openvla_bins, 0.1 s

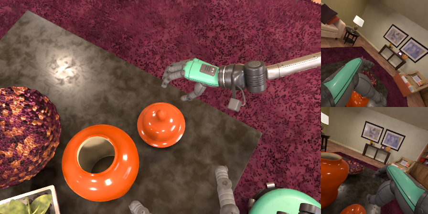R 42 -47 951, -55 40 73, -77 -58 -25, 52, tips 15 14 124, 21 81 125, 4 80 125, -12 81 122, -27 83 109. L 26 109 432, -37 -69 62, 92 -37 14, 96, tips 15 12 123, 21 -106 124, 4 -106 125, -13 -107 122, -28 -104 102. Camera 1632, 0 -39 -92

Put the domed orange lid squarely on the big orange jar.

126 135 144 141 130 120 137 128 128 128 128 128 128 128 128 128 128 128 128 128 128 128 128 128 128 128 128 128 255 128 128 128 128 128 128 128 128 128 128 128 128 128 128 128
